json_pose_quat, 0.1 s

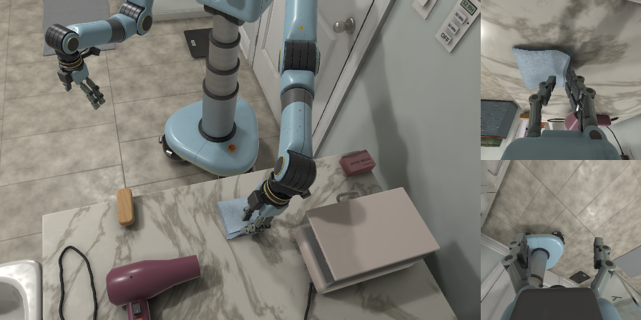R 515 -241 790, 0 0 -100, 0 -100 0, 104. L 681 443 894, 21 -22 -95, 70 72 -2, 19. Camera 1044 517 1694, -53 -18 -83, -47 88 11
{"right": {"position": [0.515, -0.241, 0.790], "rotation": [0.000, 1.000, 0.000, 0.000], "gripper": 0.104}, "left": {"position": [0.681, 0.443, 0.894], "rotation": [0.138, 0.370, 0.917, -0.064], "gripper": 0.019}}

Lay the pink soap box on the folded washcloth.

{"left": {"position": [0.683, 0.445, 0.898], "rotation": [0.138, 0.370, 0.916, -0.064], "gripper": 0.026}}
